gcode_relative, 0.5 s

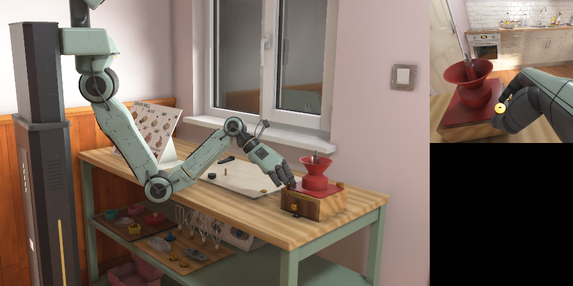R 578 -402 101, 56 -18 -81, -30 -95 1, 18, tips 19 30 149, 20 82 150, 8 53 90, -13 48 79. Base. Camera -444 -1419 573, 56 80 -23, 82 -57 0

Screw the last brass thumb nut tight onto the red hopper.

G91 G1 X-1.3 Y-0.3 Z0.7 A0.1 B-0.2 C17.0 S18.0
